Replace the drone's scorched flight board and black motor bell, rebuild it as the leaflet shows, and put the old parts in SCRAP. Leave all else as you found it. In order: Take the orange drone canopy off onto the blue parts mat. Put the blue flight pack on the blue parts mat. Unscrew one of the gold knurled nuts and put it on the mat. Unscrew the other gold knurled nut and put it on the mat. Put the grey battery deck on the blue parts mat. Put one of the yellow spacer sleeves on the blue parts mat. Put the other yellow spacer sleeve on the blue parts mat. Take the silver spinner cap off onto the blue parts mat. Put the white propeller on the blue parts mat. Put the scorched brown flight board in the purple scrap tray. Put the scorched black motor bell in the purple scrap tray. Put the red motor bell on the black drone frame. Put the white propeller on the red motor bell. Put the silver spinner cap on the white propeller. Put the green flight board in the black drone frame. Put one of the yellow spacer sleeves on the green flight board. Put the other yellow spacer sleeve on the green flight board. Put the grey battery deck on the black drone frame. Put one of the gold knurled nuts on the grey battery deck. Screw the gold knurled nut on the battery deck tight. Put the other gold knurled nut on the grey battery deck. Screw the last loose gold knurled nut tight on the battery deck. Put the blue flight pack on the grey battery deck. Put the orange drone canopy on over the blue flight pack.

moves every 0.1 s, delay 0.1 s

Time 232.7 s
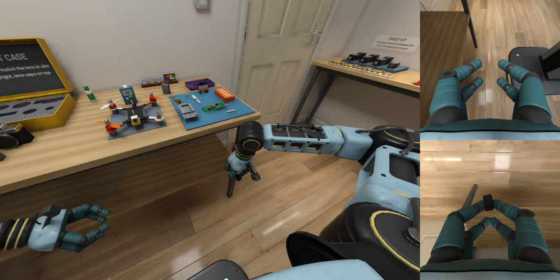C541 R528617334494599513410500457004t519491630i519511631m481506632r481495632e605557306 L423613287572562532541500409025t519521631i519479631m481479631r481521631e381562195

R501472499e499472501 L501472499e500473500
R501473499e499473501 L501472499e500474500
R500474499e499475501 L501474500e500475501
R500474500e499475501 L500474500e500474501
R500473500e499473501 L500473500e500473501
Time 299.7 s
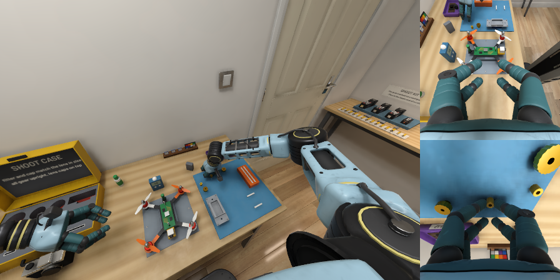C542 R503655362489597524409500459009t519488632i519513632m481510631r481490631e573569323 L423615287572562532541500409025t519521631i519479631m481479631r481521631e381561195

Rt500502499i500497499m500499499r500501499
Rt500505498i500492497m500495497r500505497
Rt500508497i500488495m500491495r500508495
R500498499t500507498i500489496r500508496
R500491498
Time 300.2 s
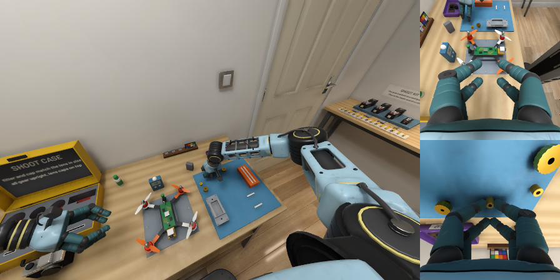C542 R503655362489597524409500459008t519488630i519512631m481506630r481494630e573569323 L423615287572562532541500409025t519521631i519479631m481479631r481521631e381561195

R498482496m500493497
R491475486
R483473474
R474477461e488492505
R468482453
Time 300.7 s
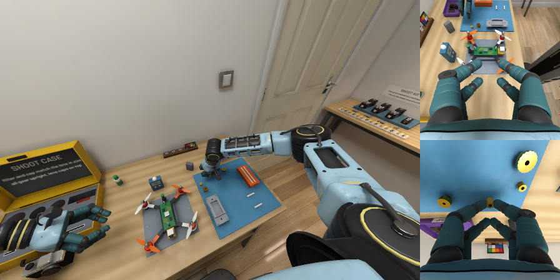C542 R500648358489596524409500459008t519489631i519512631m481506630r481494630e574567323 L423615287572562532541500409025t519521631i519479631m481479631r481521631e381561194

R465487448
R465488447
R465488446
R465488446
R464489446
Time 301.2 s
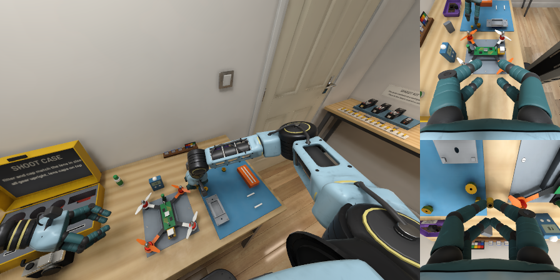C542 R485642336489596524409500459008t519489631i519512631m481506630r481494630e564566326 L423615287572562532541500409025t519521631i519479631m481479631r481521631e381561195

R464489447e456503500
R465489447e454501498
R466490449
R470493453
R475498461
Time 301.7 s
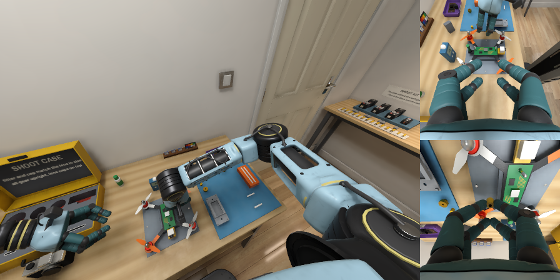C541 R469637313489596524409500459008t519489631i519512631m481506630r481494630e545568326 L423615287572562532541500409025t519521631i519479631m481479631r481521631e381561195

R483505473
R491510484
hold
R501505498
hold
